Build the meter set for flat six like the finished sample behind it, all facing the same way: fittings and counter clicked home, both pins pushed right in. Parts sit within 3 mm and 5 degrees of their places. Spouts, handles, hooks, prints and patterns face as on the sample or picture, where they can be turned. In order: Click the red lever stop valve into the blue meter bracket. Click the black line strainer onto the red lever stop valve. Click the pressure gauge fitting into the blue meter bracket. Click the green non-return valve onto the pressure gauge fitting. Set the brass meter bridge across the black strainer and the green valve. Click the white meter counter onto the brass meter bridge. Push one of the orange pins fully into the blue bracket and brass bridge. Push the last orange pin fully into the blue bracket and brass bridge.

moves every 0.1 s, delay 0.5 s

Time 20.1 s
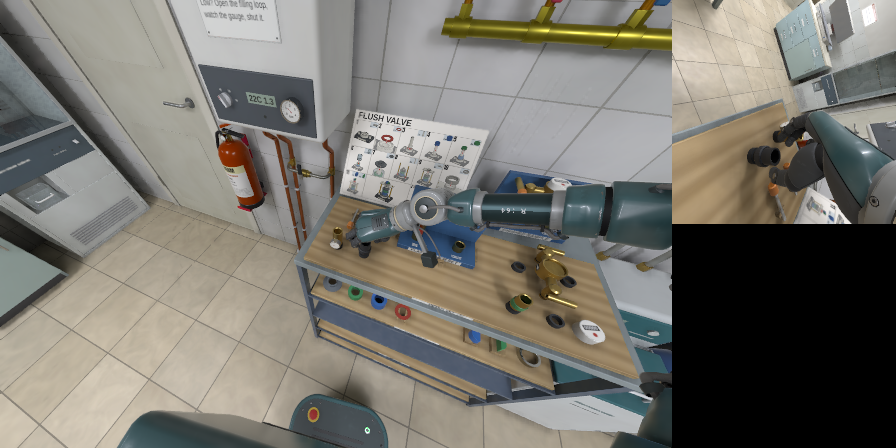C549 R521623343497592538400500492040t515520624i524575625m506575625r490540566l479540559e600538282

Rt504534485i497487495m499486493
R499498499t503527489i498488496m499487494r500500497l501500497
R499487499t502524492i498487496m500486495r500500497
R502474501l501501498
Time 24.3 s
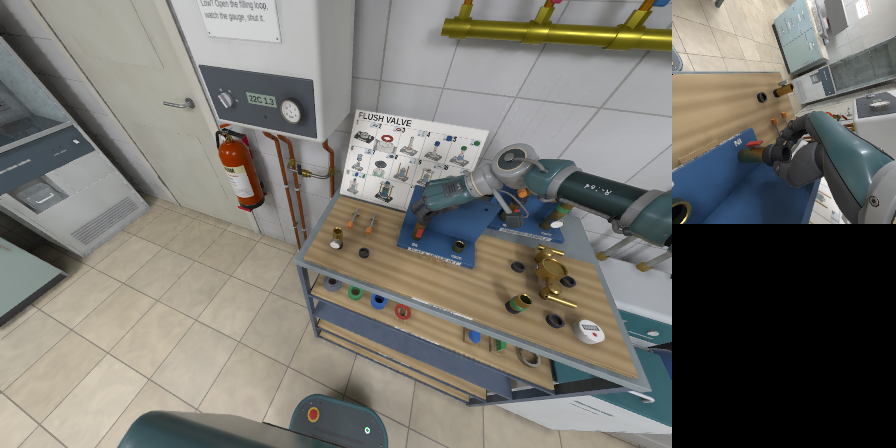C549 R562609356497593536400499495021t513530624i524564624m506566625r489543556l478542551e612545269

R503522498499502498500
R503525499
R500500501499499499500
R500500500498499498500
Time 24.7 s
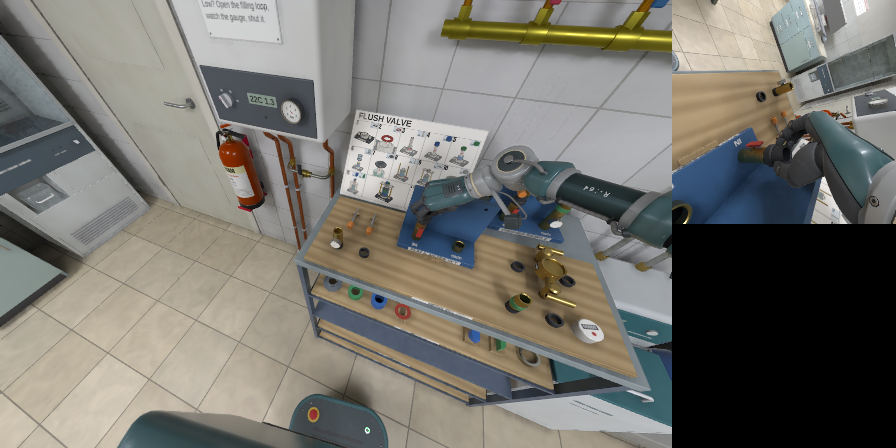C549 R562610357497593537400498497020t512530624i524564624m506567625r489543556l478542551e612545269

hold
hold
hold
hold
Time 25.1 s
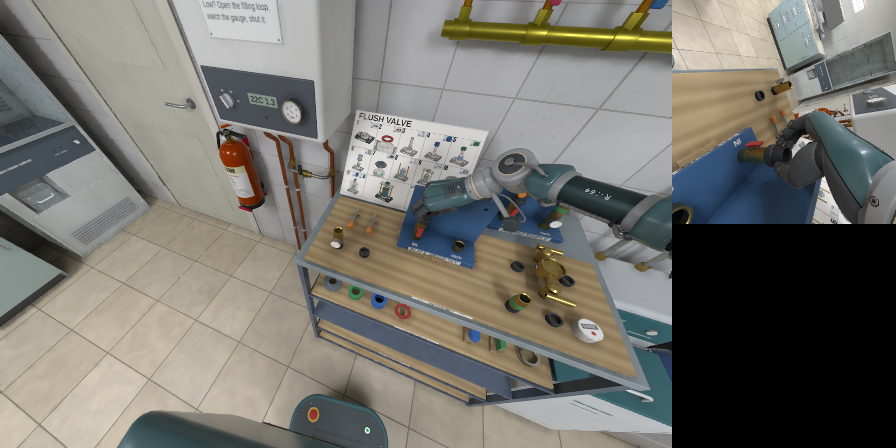C549 R563610357498592538400498499021t511529624i524563623m507566625r489543556l478542551e613546269

R499499498500500498500t505535484m498482492
R499497498
hold
hold
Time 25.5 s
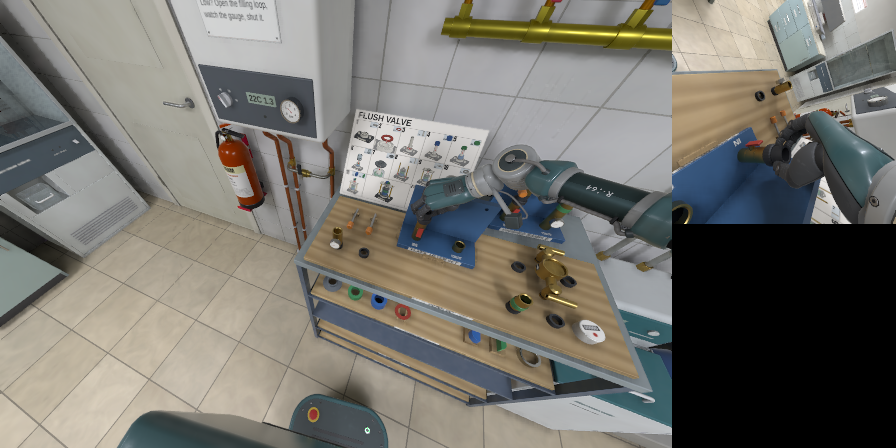C549 R562609356498593536400498498021t513529624i525564624m507567625r489543556l478542551e612545268

hold
Rt503527490i498487496m500486495
R499496499t501510498i499496499m500495499
R499495499t500499500i500501500m500501500
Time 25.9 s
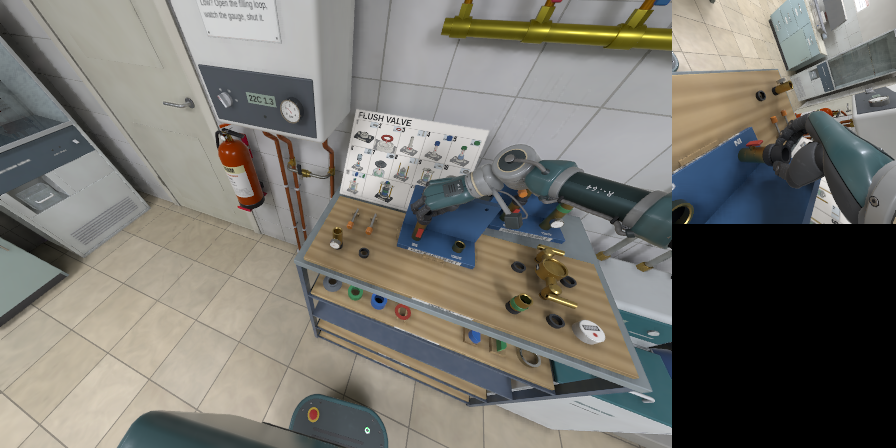C549 R562609356499593536400499498021t513529624i524564624m506566625r489543556l478542551e612544267

R498493499t500499500i500502500
R495484498t500499499m500502499
R489477497500501500500t500501500m500500499
R471480496500502500500t500498500i500503500m500503500
R453490494501504499500t501495500i500505500m500504500r500499504l500499503
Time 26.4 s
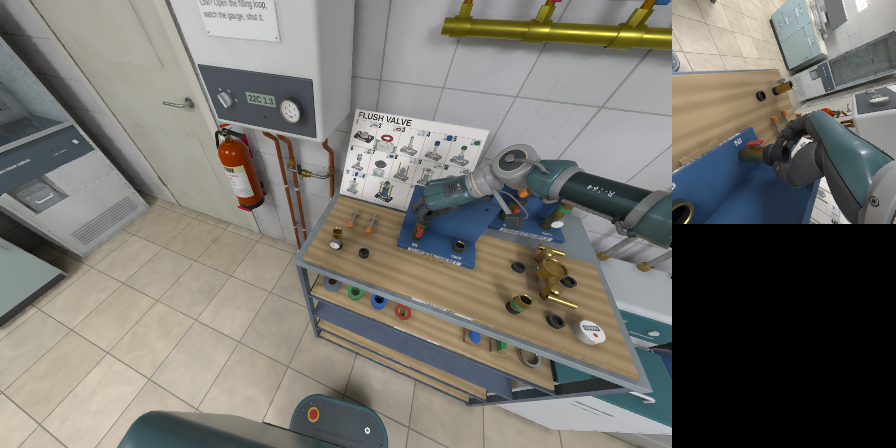C549 R562609356499593536400500498022t513529624i525564625m506567626r489543556l478542551e612544267

R441498493501504499500t501493500i499507500m500505500
R439503492501504500500t501496500i499503500m501502500r501497504l501498506e482481519
R439507492501504501500t501496501i499503501m501502501r500499505e478480522
R440508492502505500500t501497501i500503501m501502501r500499505l500500503e472477525
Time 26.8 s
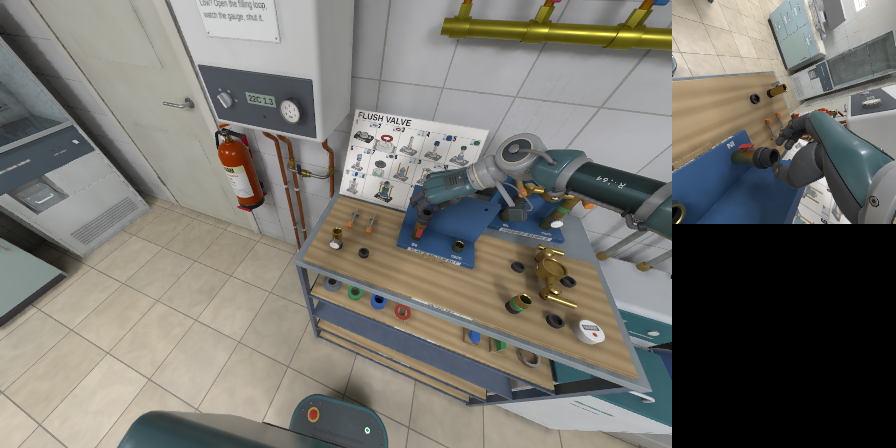C549 R560602355499593536400500499025t513527624i525566625m505569625r489543556l478542551e612541267

R440509492502505500500r500500504l500500502e464473527
R440510492502504500500t500498500i500502500m500502500l500500502e453467529
R442512492502504501500r500500501e441462528
R446513493501504501500i500501500r500500501e430460525
